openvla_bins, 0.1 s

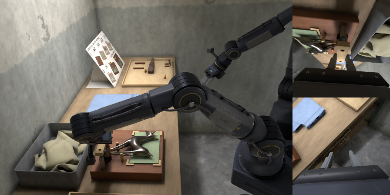R 297 -73 1284, -42 63 66, 69 -25 68, 50. L -164 164 941, 8 35 93, -100 1 9, 27. Base. Camera 731, -5 -87 -49

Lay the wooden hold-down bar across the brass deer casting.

128 128 128 128 128 128 116 128 130 129 128 128 128 0 128 128 128
